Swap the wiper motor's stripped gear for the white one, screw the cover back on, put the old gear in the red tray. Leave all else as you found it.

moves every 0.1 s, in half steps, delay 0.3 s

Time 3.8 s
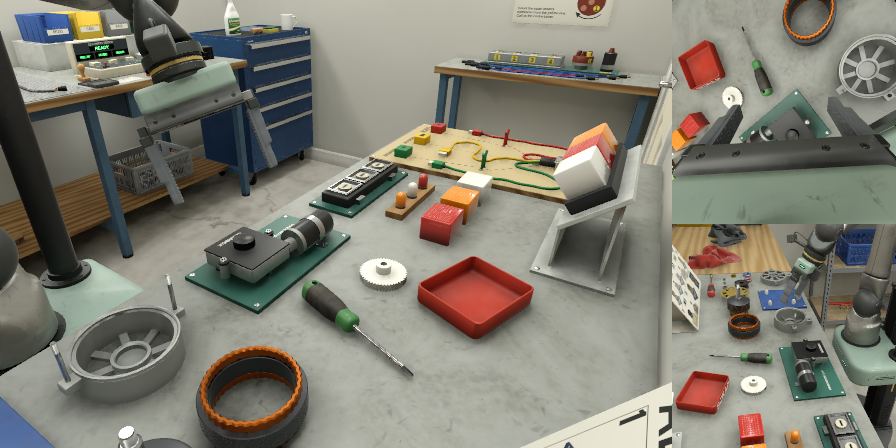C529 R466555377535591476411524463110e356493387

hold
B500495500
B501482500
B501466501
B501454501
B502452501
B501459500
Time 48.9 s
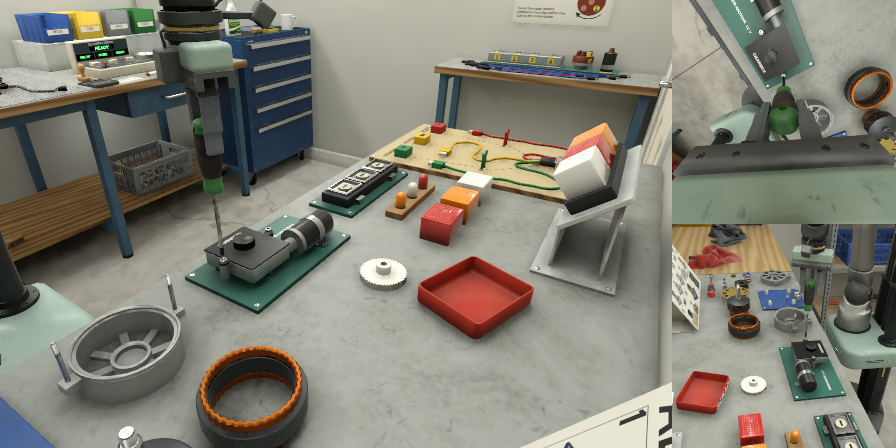C529 R458547389500600500558500418031e370494369

R500512500
R500508500
R500508500500492500500
R500508500500452500500
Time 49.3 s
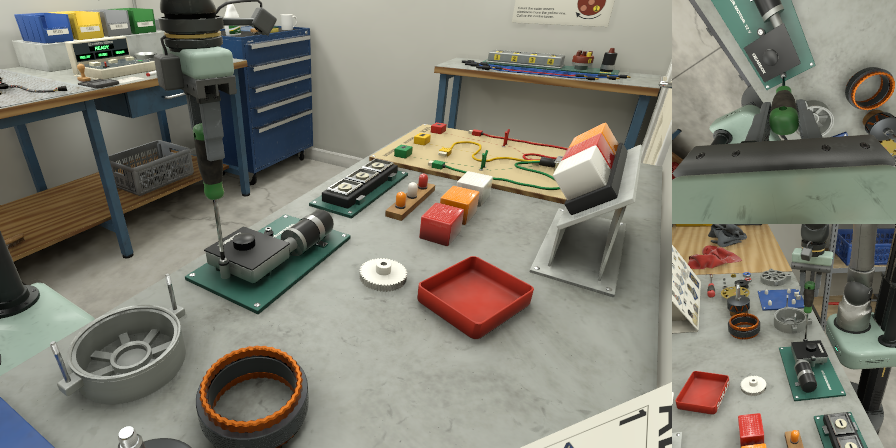C529 R458549389500600500558500418031e370494369

R498508501500410500500
R498508501500390500500
R498506501500386500500
R498506501498386501500
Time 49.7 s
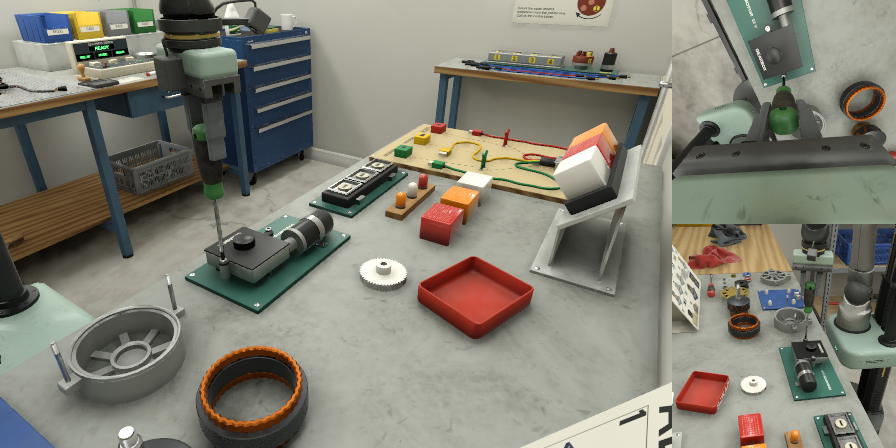C529 R458549389500600500576500435031e370494369

R500506500498386501500
R499506498500384500500
R499506498500386500500
R499506498500386500500
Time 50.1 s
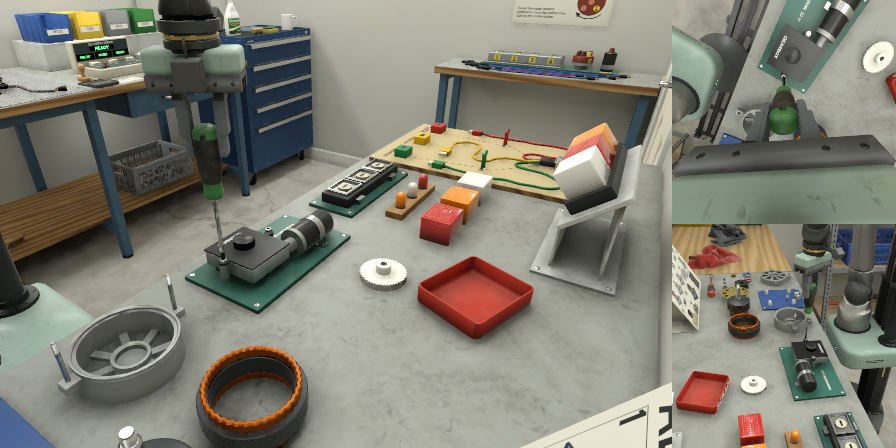C529 R458550389500600500599500515031e370494368

R500506500497384500500
R499506498499384498500
R500506497500386500500
R500506497500386500500
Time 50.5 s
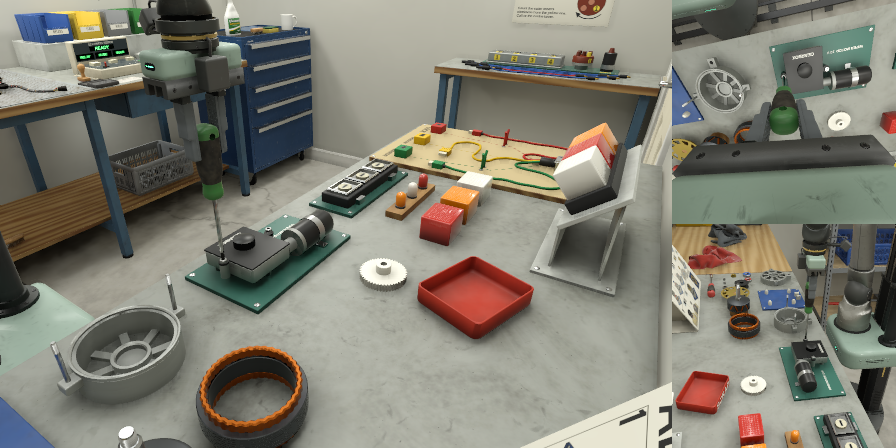C529 R457550389500600500553500585031e369494368

R500506497500386500500
R500506497500386500500
R502506499500384500500
R502506499500384500500
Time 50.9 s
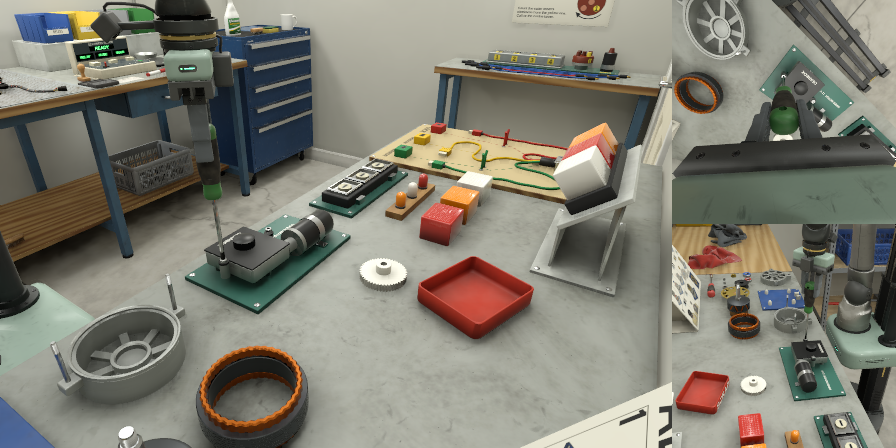C529 R457550389500600500469500595031e369494367

R502506499500386500500
R503506498500386500500
R504506499500386500500
R503506500500386500500
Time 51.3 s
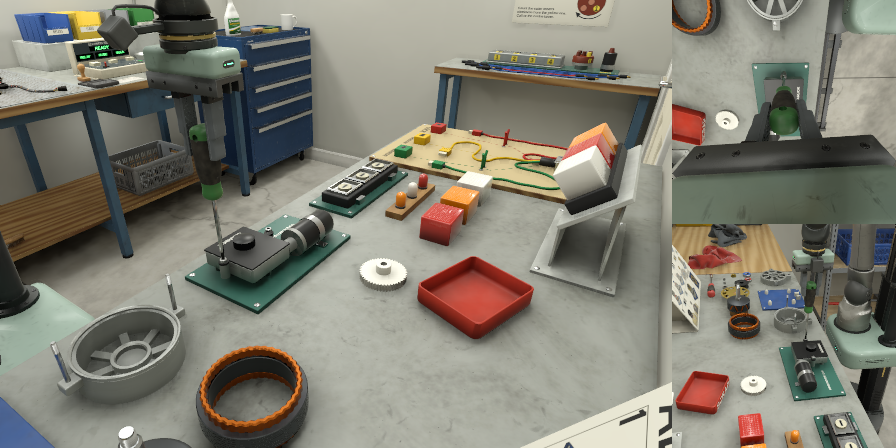C529 R457549388500600500407500538031e369494367

R503506500500384500500
R503506500500384500500
R503506500500394500500
R501506502500434500500e500500507
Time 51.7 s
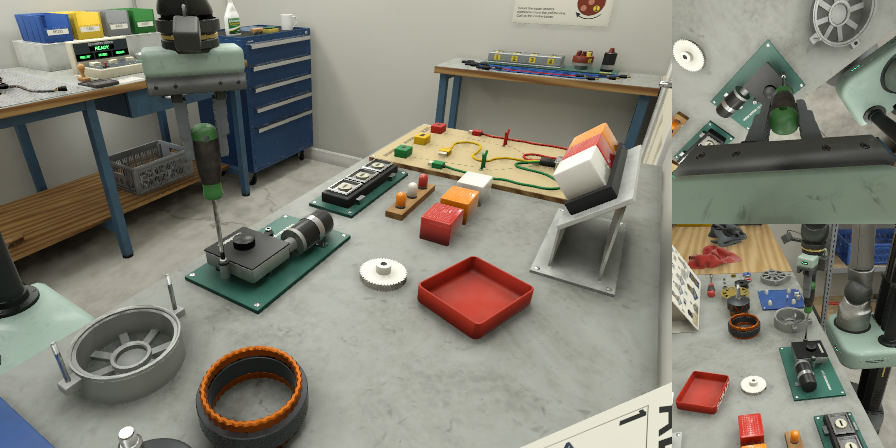C529 R458549388500600500411500454031e370494367

R500506500500476500500
hold
hold
R502496499
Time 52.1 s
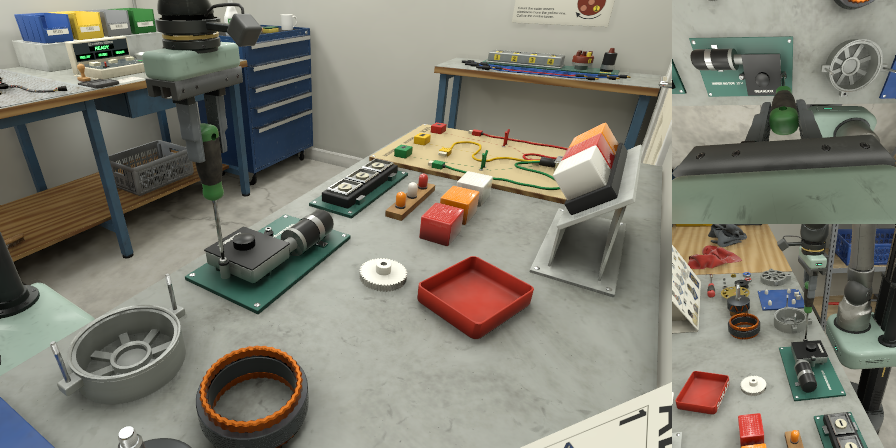C529 R458549388500600500454500411031e370494367

R502490499500508500500
R500490500500548500500
R497494500500590500500
R497498500500608500500
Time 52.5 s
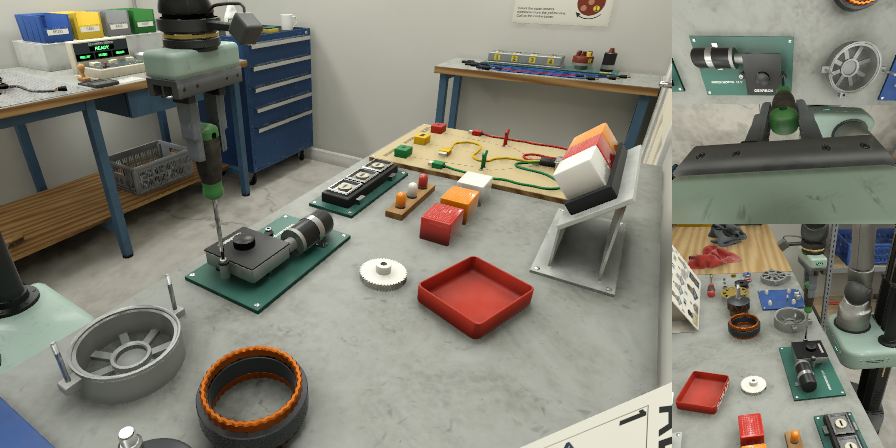C529 R458549388500600500454500411031e370494367

R497500500500610500500
R498500501500612500500
R498500501500612500500
R498500501500612500500
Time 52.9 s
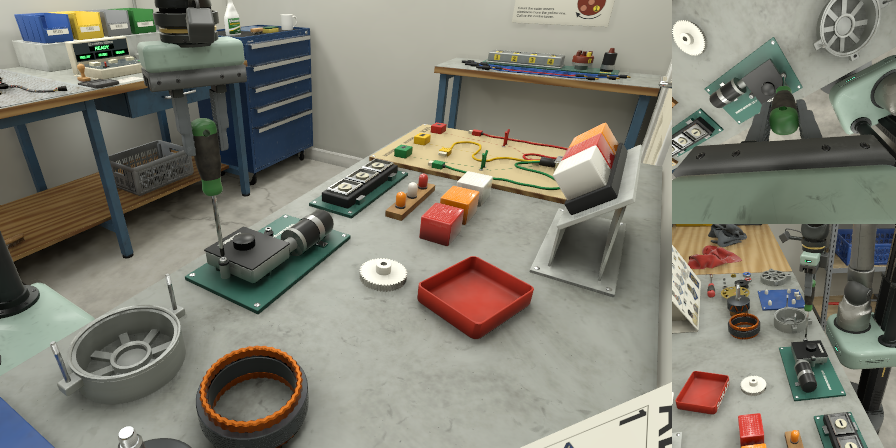C529 R458548388500600500409500459031e370494367

R498500501501612502500
R498500501501612502500
R498500501500612500500
R500500503500612500500
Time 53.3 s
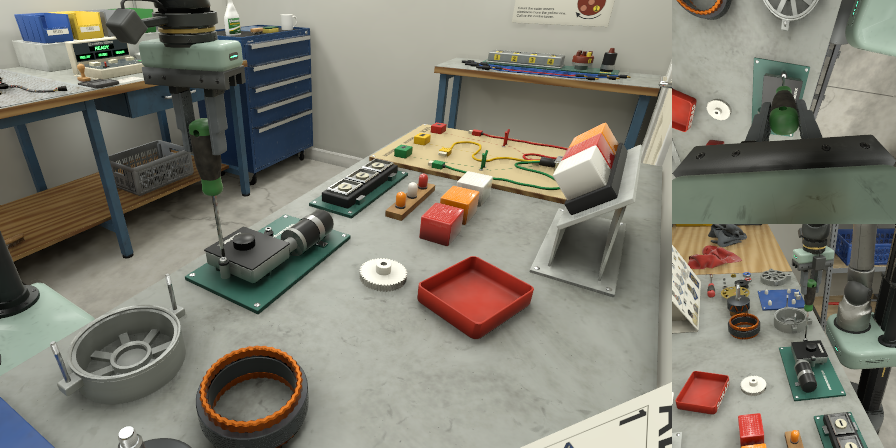C529 R457548388500600500409500542031e369494368

R500500503500612500500
R502500503500612500500
R501500502500612500500
R501500502500612500500
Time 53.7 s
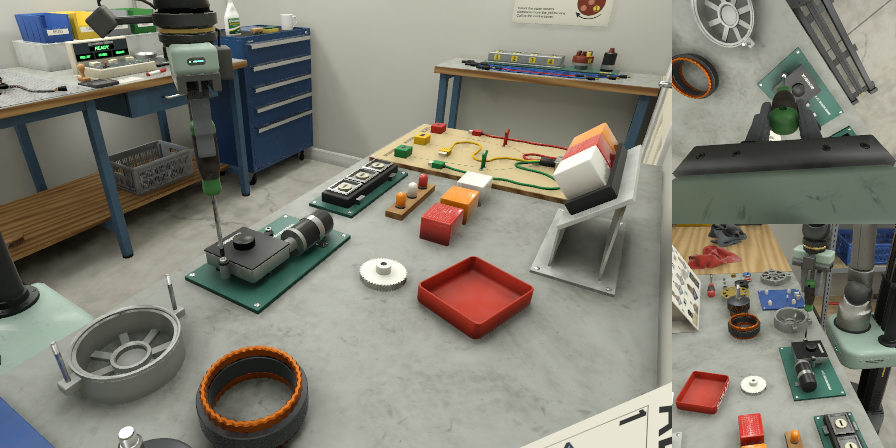C529 R457548389500600500472500596031e369494368

R501498502500612500500
R503498500500612500500
R503500500500612500500
R503500500500612500500
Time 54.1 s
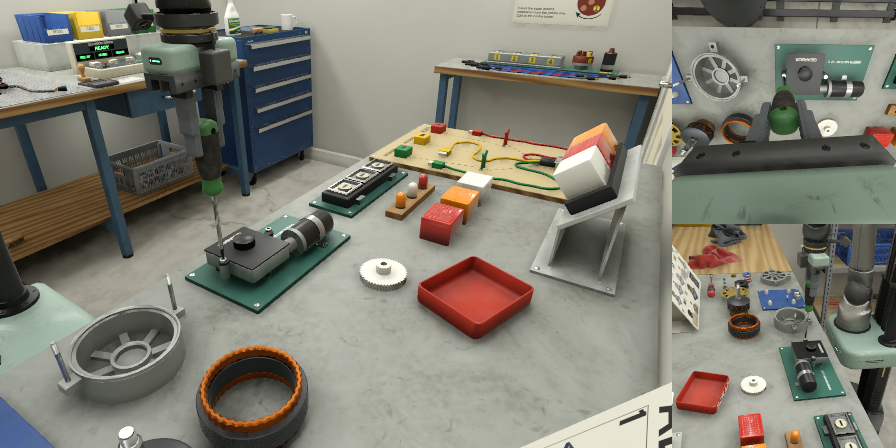C529 R457548389500600500554500584031e369494368

R503500500500612500500
R502500499500612500500
R502502499499604498500
R500508500499564498500
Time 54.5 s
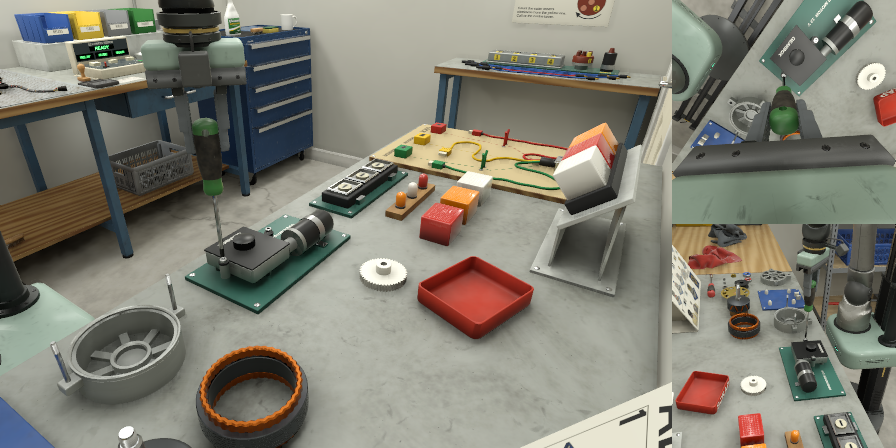C529 R458548389500600500599500514031e370494368

R500512500500516500500
R500508500500460500500
R498504501500418500500
R498504501500400500500
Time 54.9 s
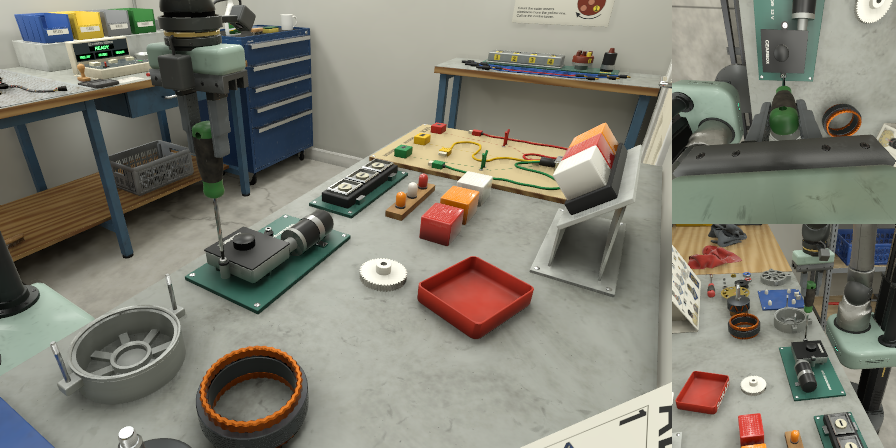C529 R458549389500600500590500456031e370494369

R497504500500396500500
R497504500500396500500
R497504500500394500500
R499504498500394500500
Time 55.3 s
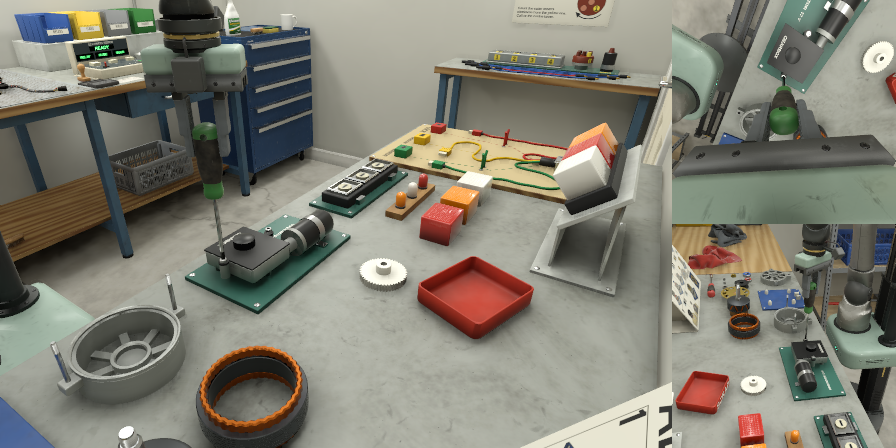C529 R458549389500600500599500514031e370494368

R499504498500396500500
R499504498498396501500
R499504498498396501500
R500504497500396500500
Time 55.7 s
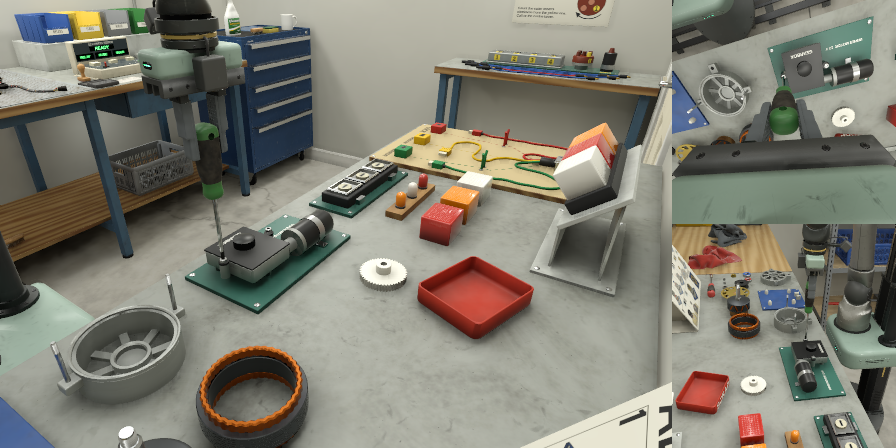C529 R457549389500600501560499580031e369494368

R500504497500394500500
R500504497500394500500
R500504497499396498500
R502504499499396498500
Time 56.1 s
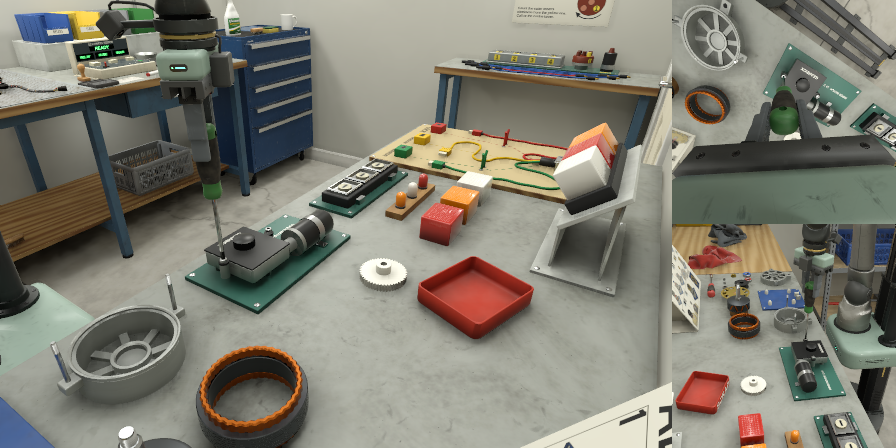C529 R457549389500600500486500599031e369494367

R502504499500402500500
R502504499500438500500
hold
R500504500500494500500
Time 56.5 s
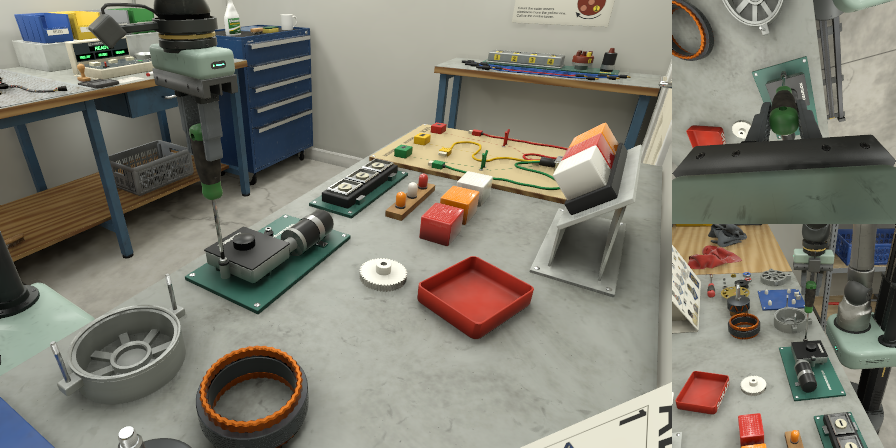C529 R457549388500600500421500561031e369494367

hold
hold
R500496500
R500488500500508500500
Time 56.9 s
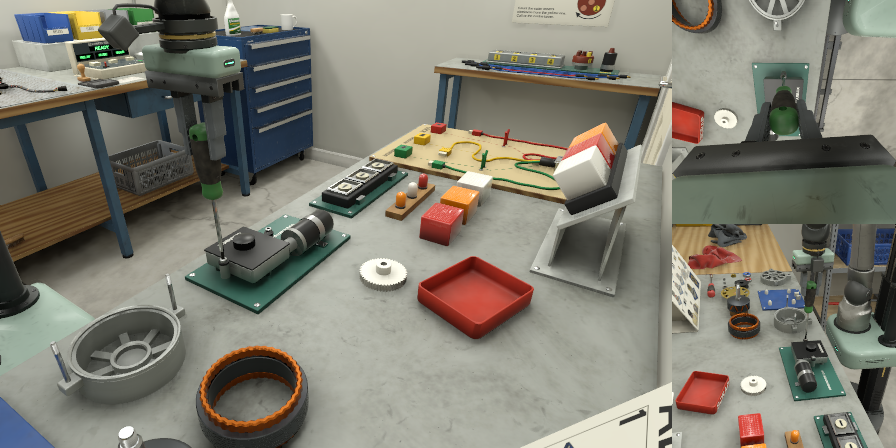C529 R457549388500600500411500545031e369494367

R500490500500544500500
R500496503500582500500
R500500503500598500500
R500500503500602500500
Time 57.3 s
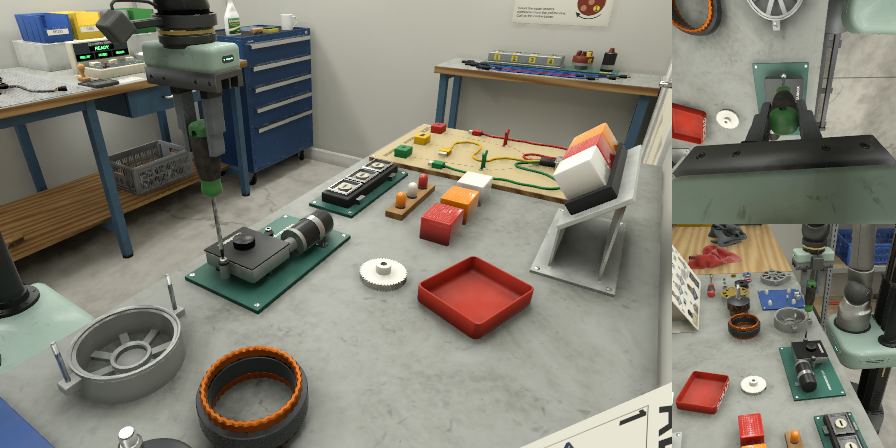C529 R457548388500600500414500551031e369494367

R501500502500602500500
R501500502500602500500
R501500502500602500500
R501500502500602500500
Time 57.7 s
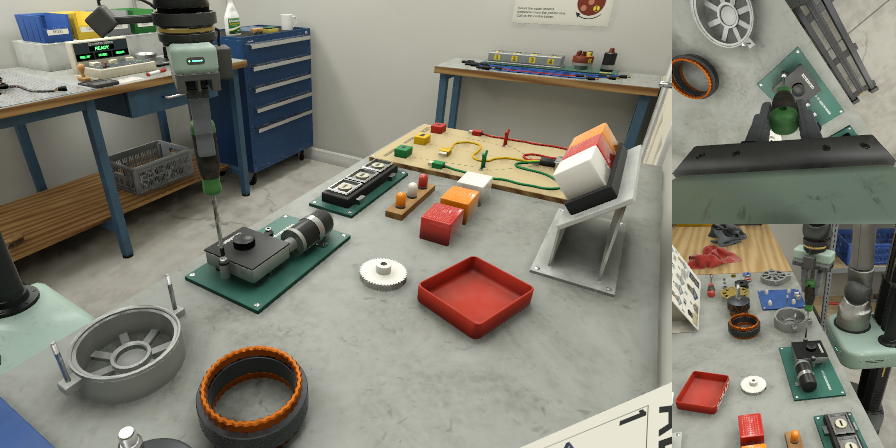C529 R457548389500600500472500596031e369494367

R501500502500604500500
R501498502500602500500
R503498500500602500500
R503500500502602499500
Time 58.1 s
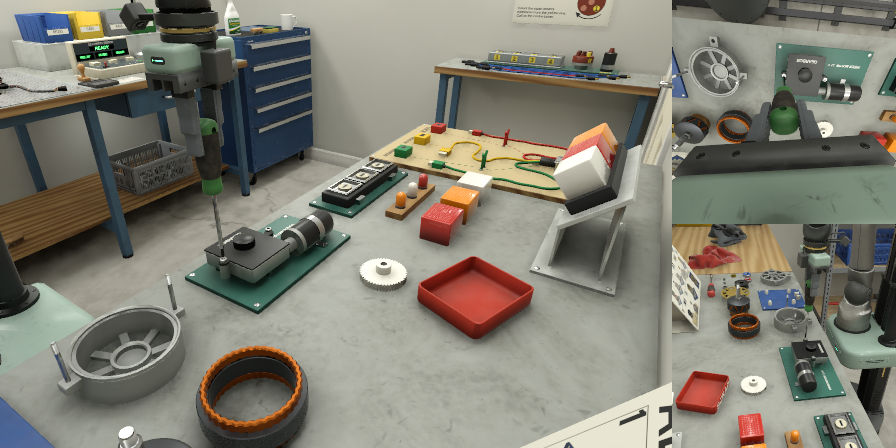C529 R457548389500600500548500588031e369494368

R503500500502604499500
R502498499500604500500e500500510
R502500499500602500500
R501504502500594500500
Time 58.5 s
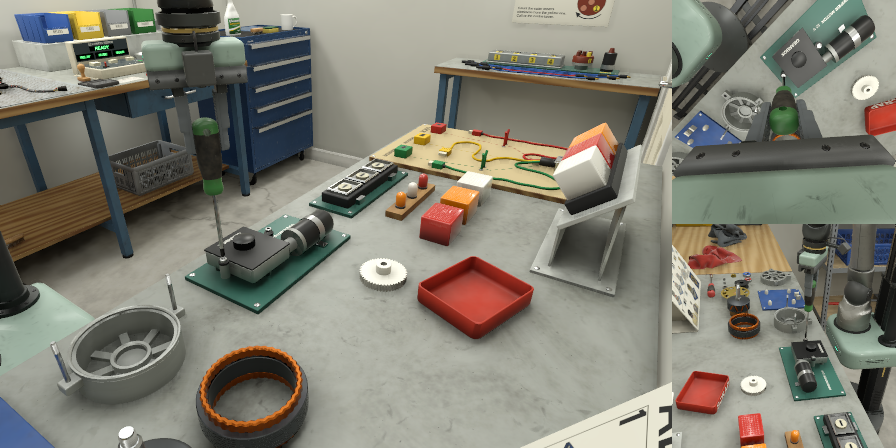C529 R458548389500600500596500529031e370494368

R502508496500560500500
R500512500500514500500
R498508501500456500500
R498504501500410500500
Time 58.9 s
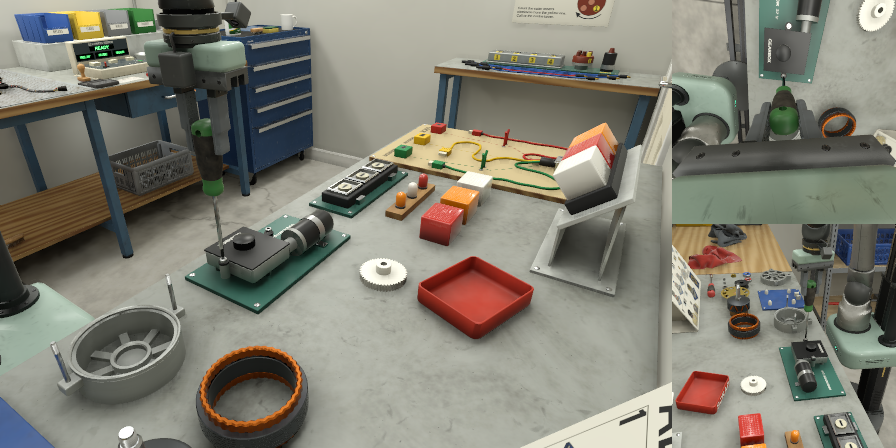C529 R458548389500600500591500458031e370494369

R498504501500390500500
R497504500500386500500
R497504500500386500500
R497504500500386500500
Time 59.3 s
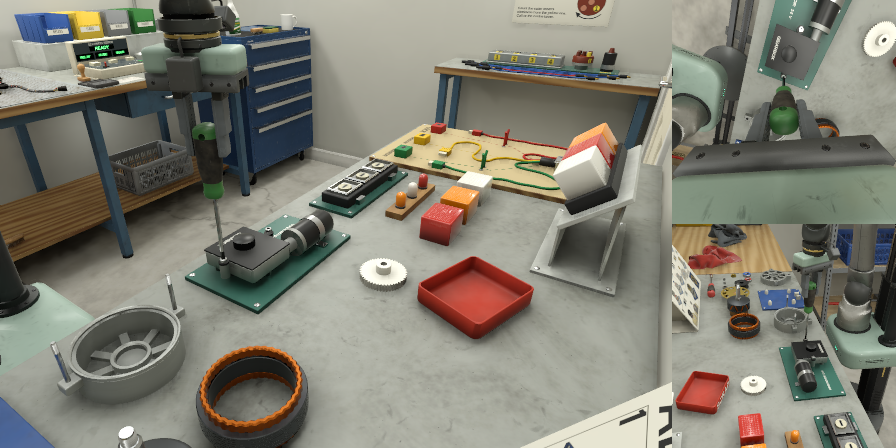C529 R458549389500600500600500498031e370494369

R497504500500386500500
R499504498500386500500
R499504498500384500500
R499504498497384500500
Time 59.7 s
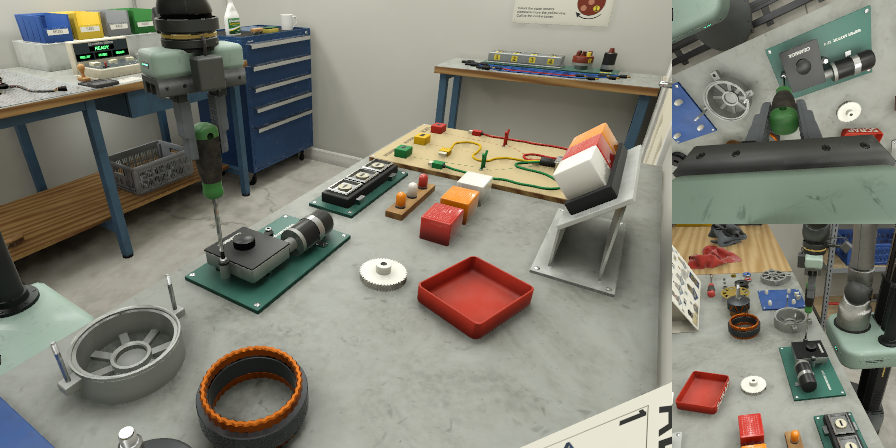C529 R457549389500600500567500574031e369494368

R500504497500386500500
R500504497500386500500
R502504499500386500500
R502504499499386498500
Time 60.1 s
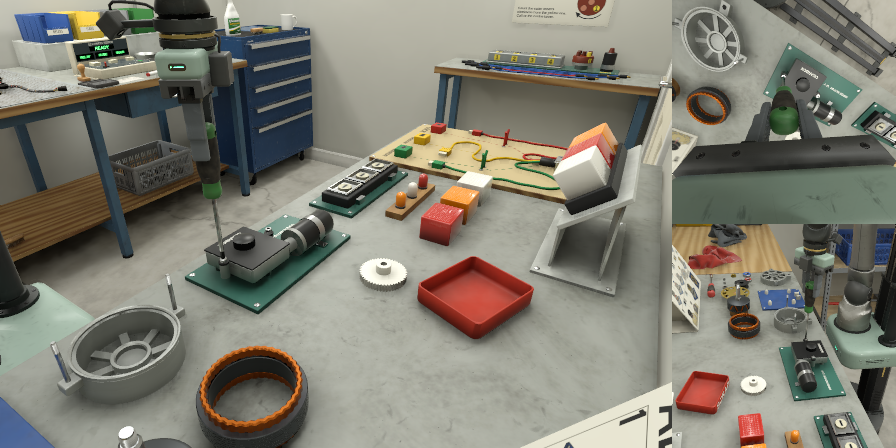C529 R457549389500600500487500599031e369494368

R502504499500386500500
R502504499500386500500
R503504498500386500500
R502504499500386500500
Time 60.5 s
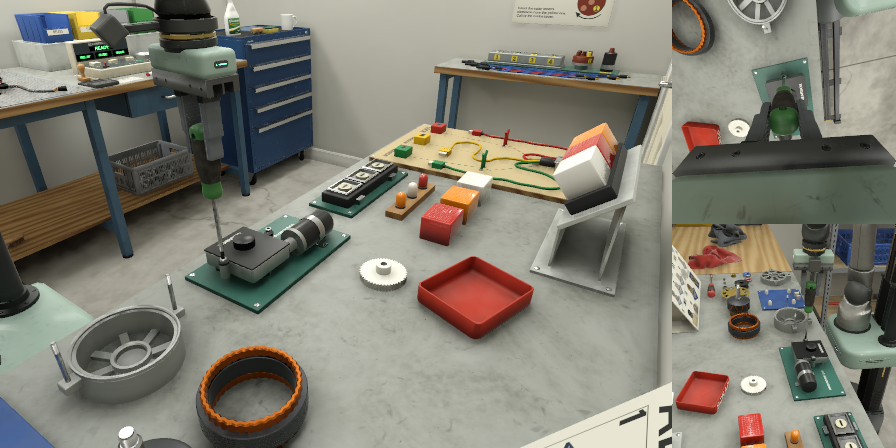C529 R457549388500600500417500556031e369494368

R503504500500386500500
R503504500500384500500
R503504500500386500500
R503504500500394500500
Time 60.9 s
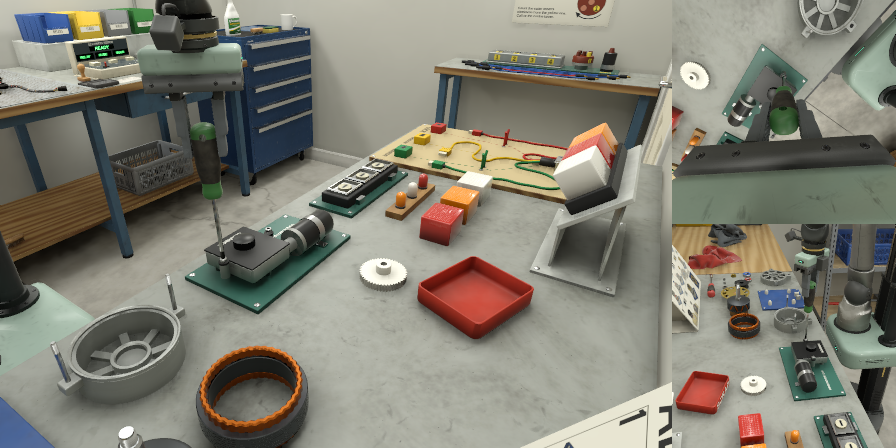C529 R457549388500600500403500474031e369494367

R501504502500434500500
R500504500500476500500
R500504500500494500500
hold
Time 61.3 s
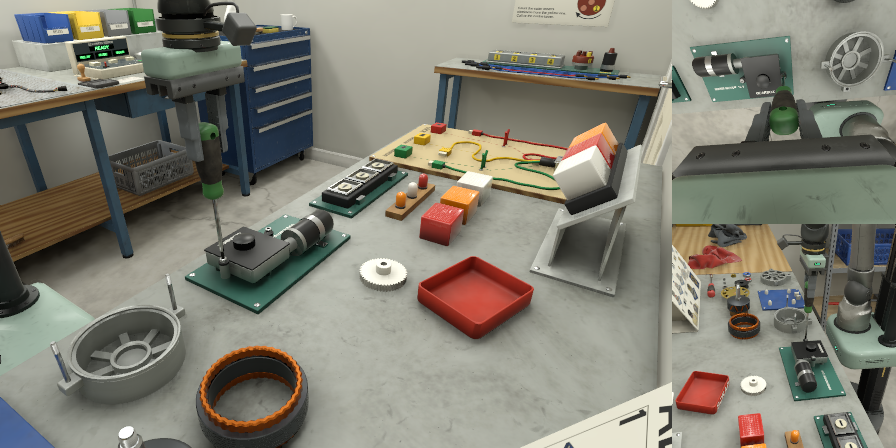C529 R458549388500600500450500413031e370494367

hold
R500496500
R500488500500506500500
R499488498500546500500
R499496498500590500500
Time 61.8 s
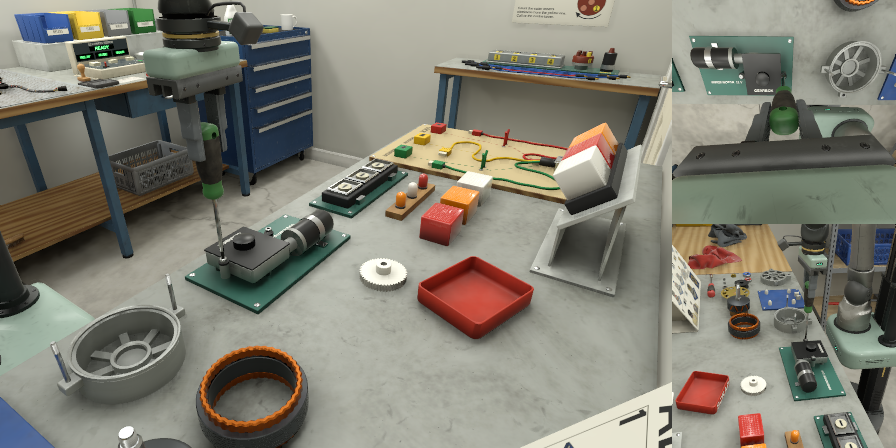C529 R458549388500600500454500411031e370494367

R497500500500608500500
R497500500500612500500
R497500500500612500500
R498500501500612500500
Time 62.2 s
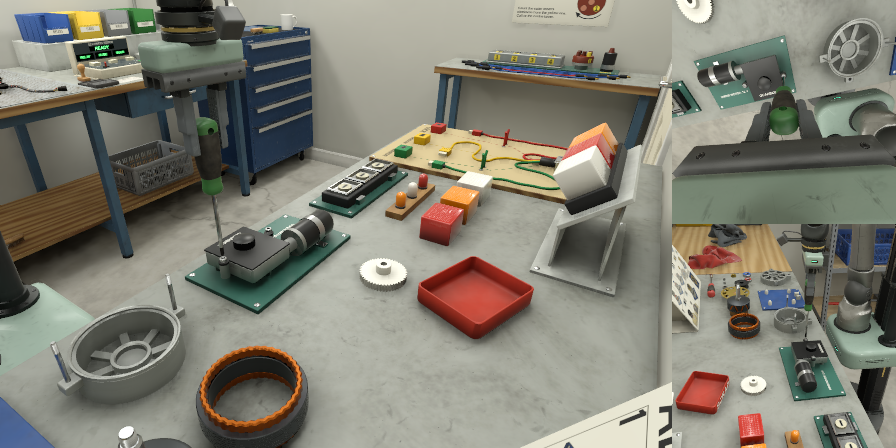C529 R458548388500600500427500432031e370494367

R497500502500612500500
R498500501500612500500
R498500501500612500500
R500500503500612500500
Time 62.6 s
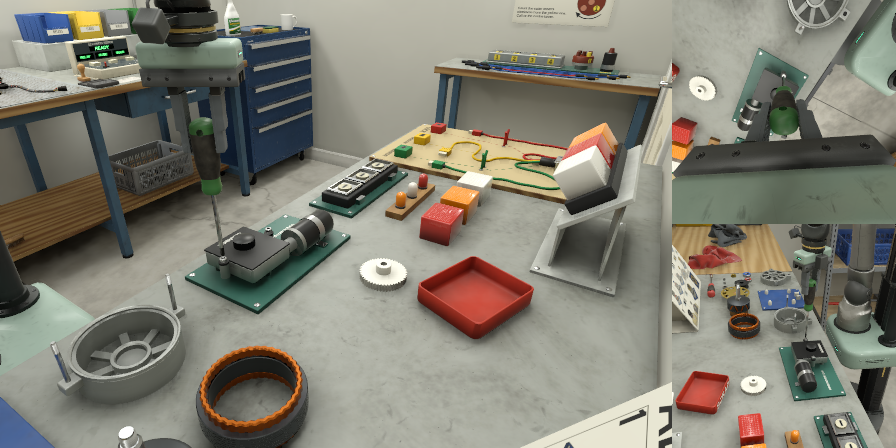C529 R457548388500600500401500511031e369494367

R500500503500612500500
R501500502500612500500
R501498502500612500500
R502498503500612500500
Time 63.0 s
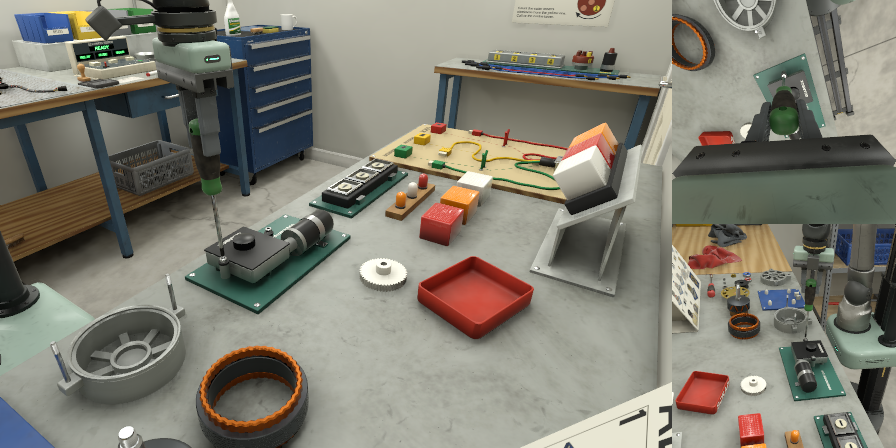C529 R457548389500600500443500582031e369494367

R502500503502612499500
R501500502502612499500
R500500500500612500500
R503500500500612500500
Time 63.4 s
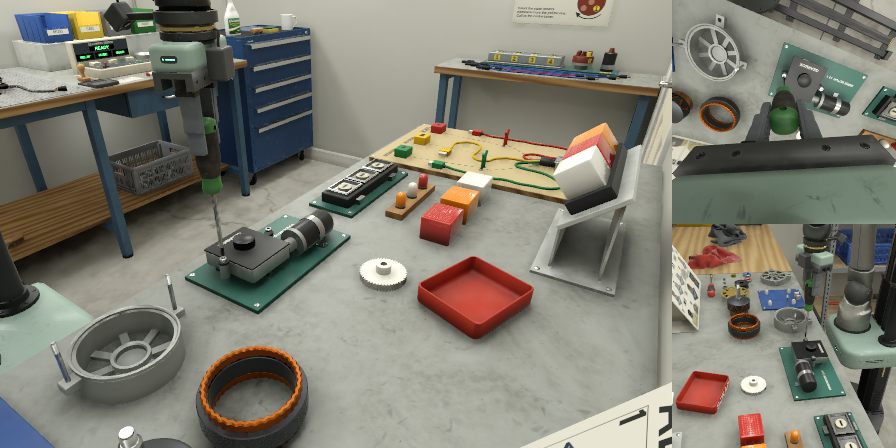C529 R457547389500600500525500597031e370494368

R503500500500612500500
R503498500500612500500
R502500499500612500500
R502504499500604500500
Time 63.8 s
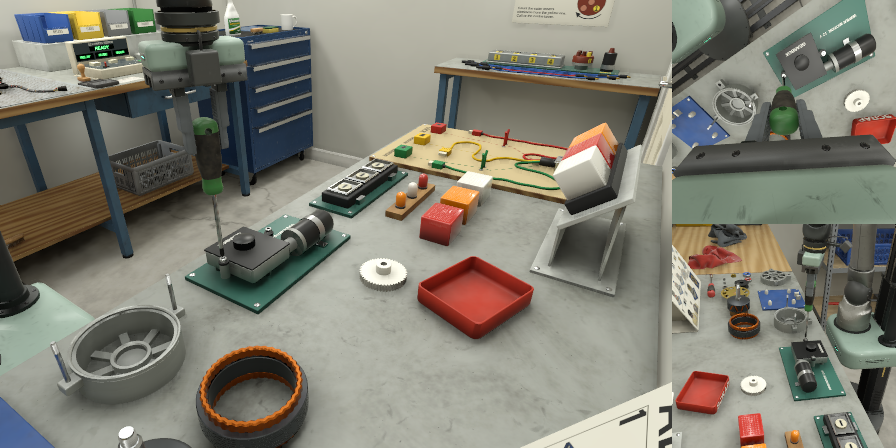C529 R458548389500600500589500545031e370494368

R502508499500564500500
R500512500500514500500
R498508501500456500500
R498504501500410500500
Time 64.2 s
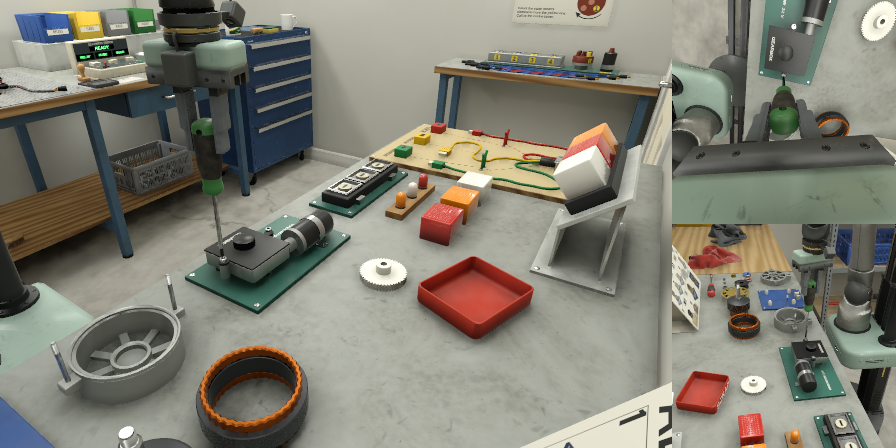C529 R458548389500600500593500464031e370494368

R498504501500392500500
R497504500500388500500
R497504500500386500500
R499504498500384500500
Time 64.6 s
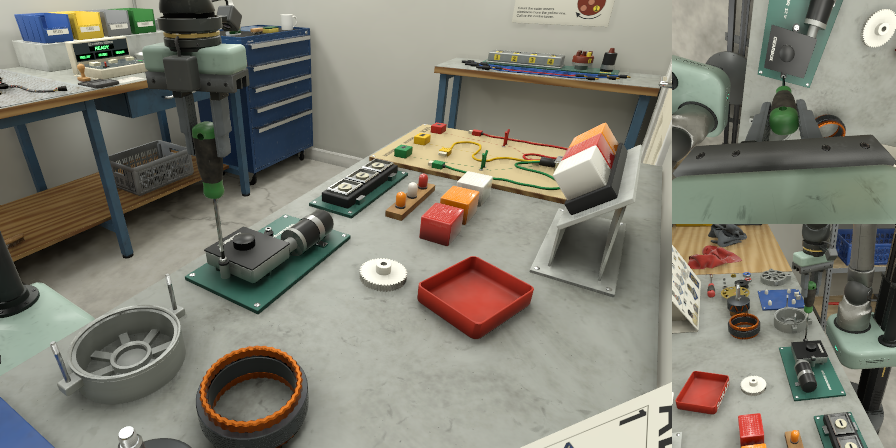C529 R458549389500600500599500488031e370494368

R499504498500386500500
R499504498500386500500
R499504498500386500500
R499504498499386498500
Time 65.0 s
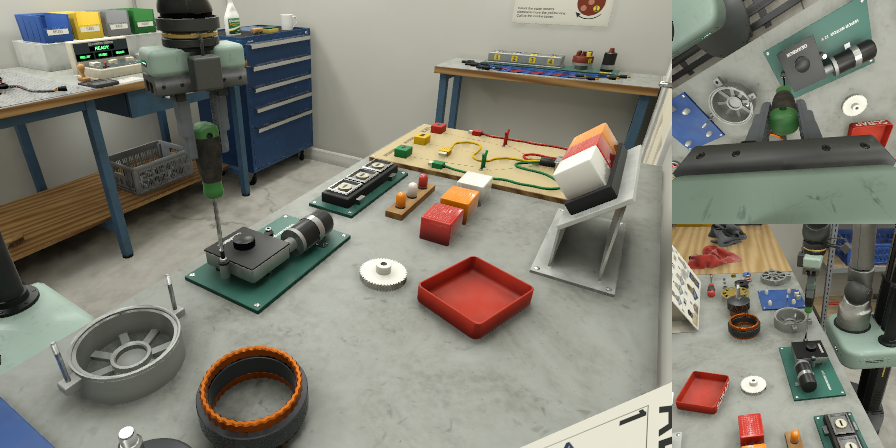C529 R457549389500600500574500567031e370494368

R499504498499386498500
R500504497500386500500
R500504497500386500500
R500504497500386500500
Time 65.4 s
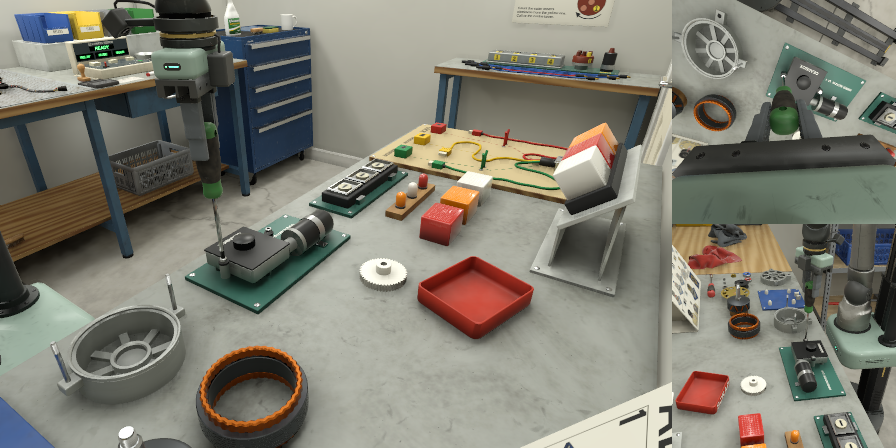C529 R457549389500600500498500600031e369494367

R502504499500386500500
R503504498500386500500e502502506
R502504499500386500500
R503504500499386498500
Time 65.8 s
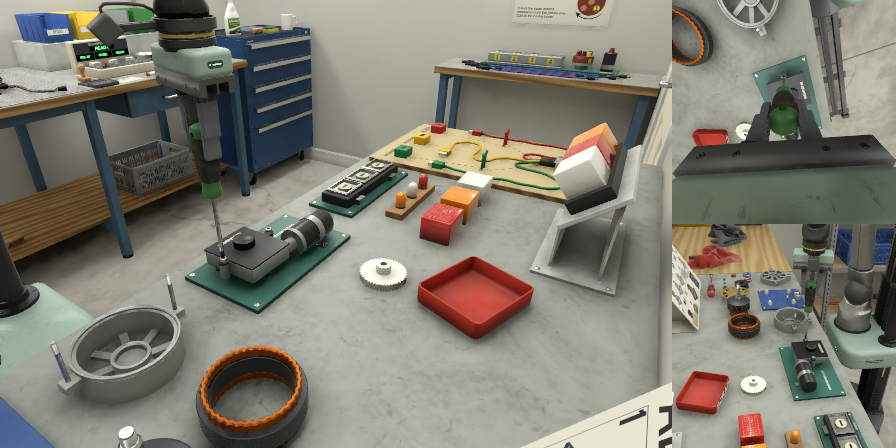C529 R457549388500600500423500564031e369494367

R504504499500386500500
R504504499500386500500
R503504500500386500500
R503504500500394500500
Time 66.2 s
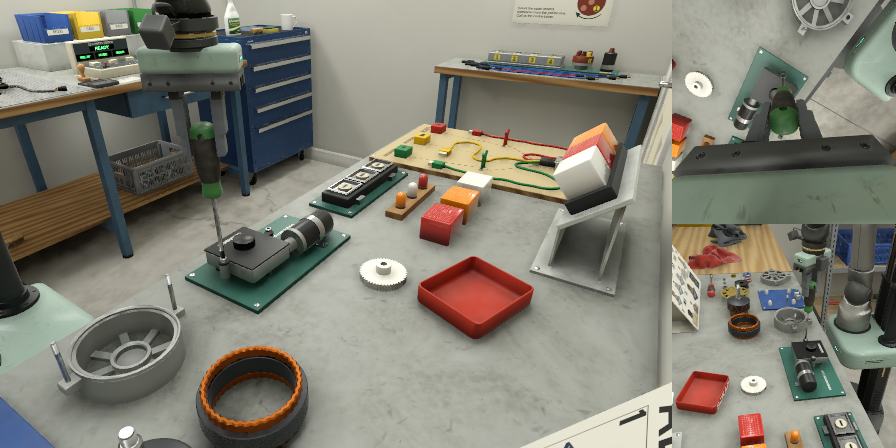C529 R457549388500600500401500484031e369494368

R501504502500432500500
R500504500
R500504500500494500500
R500504500500498500500
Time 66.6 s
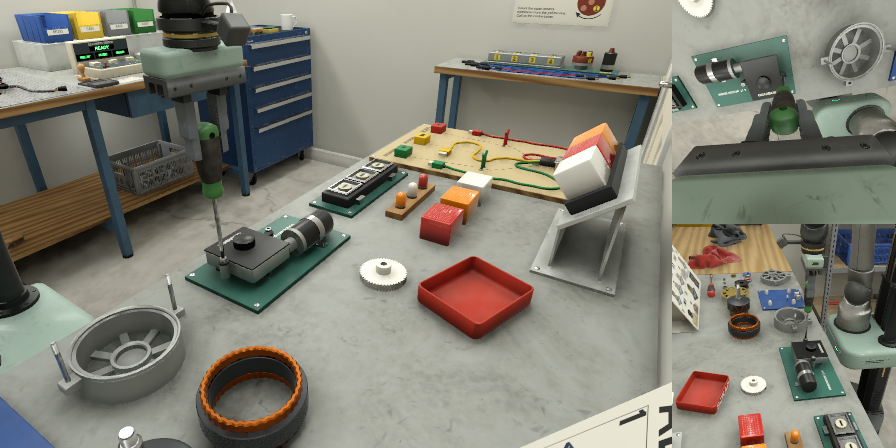C529 R458549388500600500445500416031e370494367

R500502500
R500496500
R500488500500508500500
R499488498500548500500
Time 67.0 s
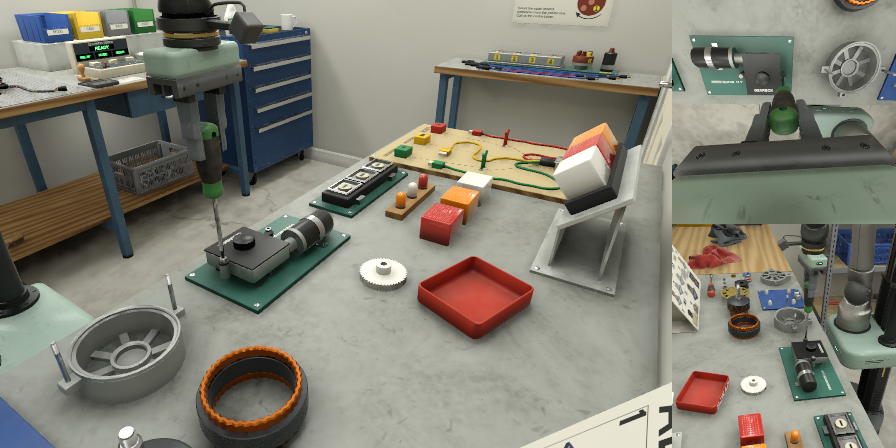C529 R458549388500600500455500411031e370494367

R499496498500588500500
R497500500500608500500
R497500500500612500500
R498500501500612500500
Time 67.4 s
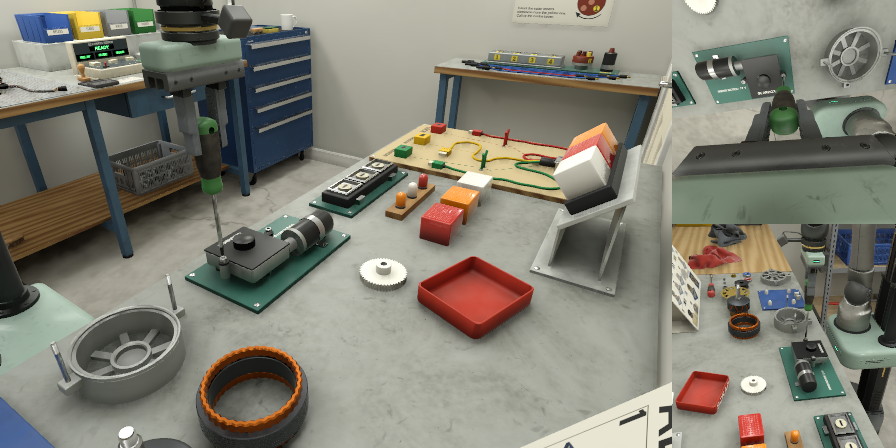C529 R458547388500600500434500425031e370494367

R498500501500612500500
R497498502500612500500
R498500501500612500500
R500500503500612500500
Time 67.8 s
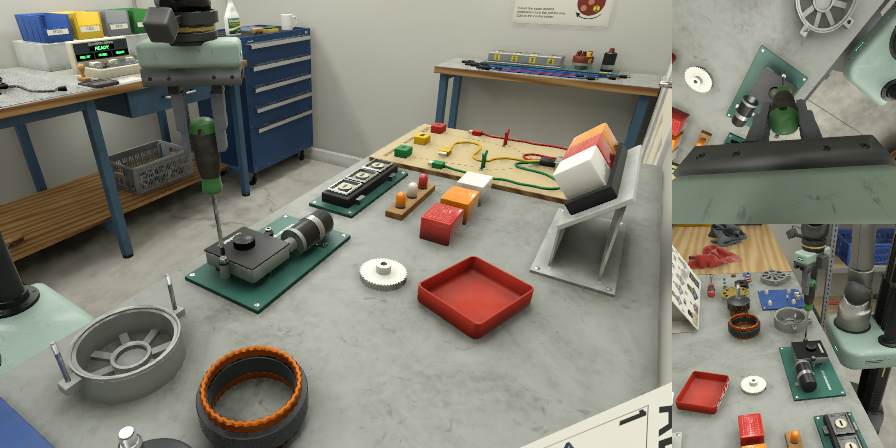C529 R457547388500600500400500500031e369494367

R500500503501612502500
R500500503501612502500
R501500502500612500500
R500500503500612500500
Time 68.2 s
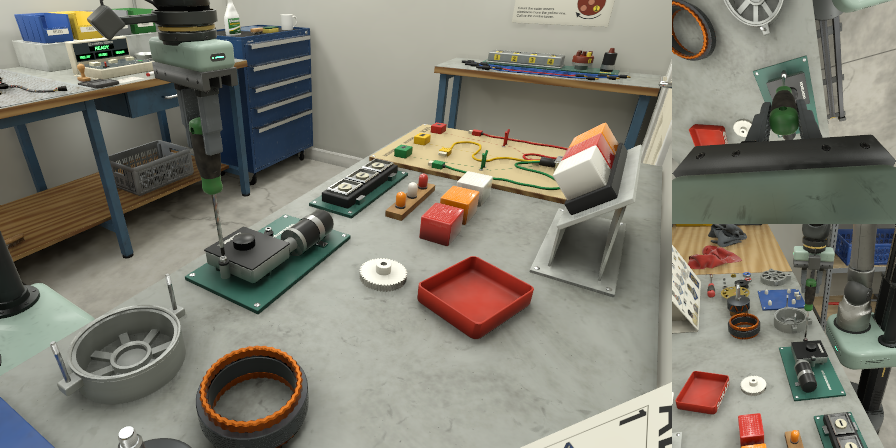C529 R457547389500600500434500576031e369494368

R501500502500612500500
R501500502500612500500
R501498502500612500500
R501498502500612500500
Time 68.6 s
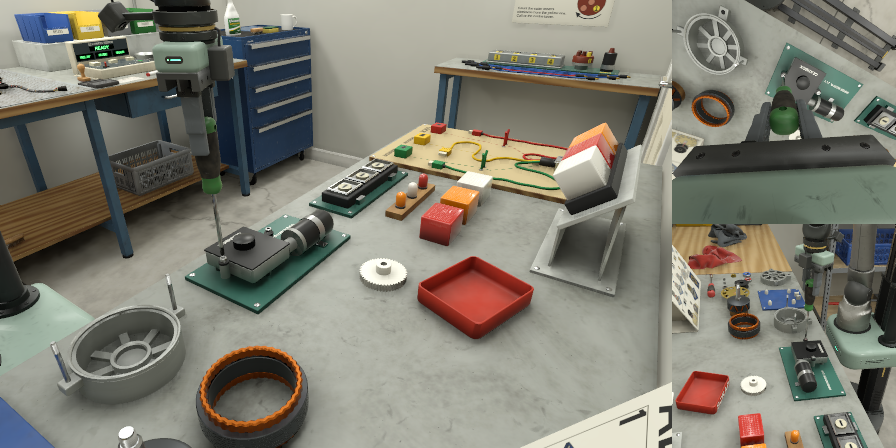C529 R457547389500600500514500599031e369494368

R503500500500612500500
R503500500500612500500
R502500499500612500500
R502500499500612500500
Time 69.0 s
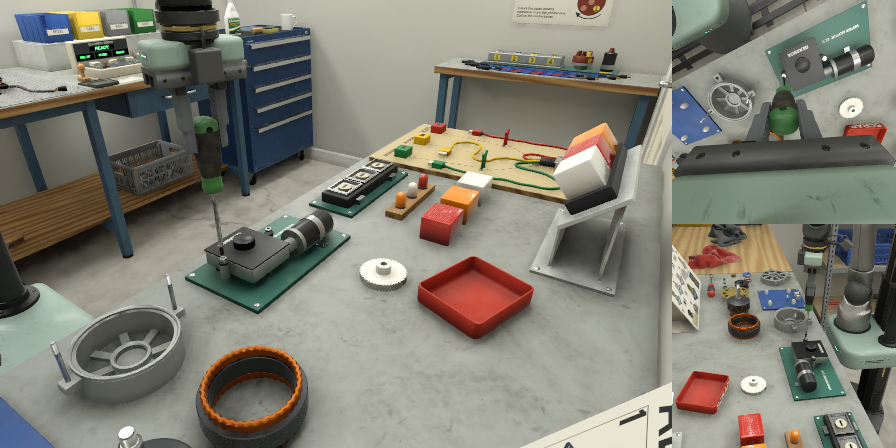C529 R458547389500600500584500554031e370494368

R502502499500604500500
R502508499500564500500
R502514499500516500500
R500510500499456498500
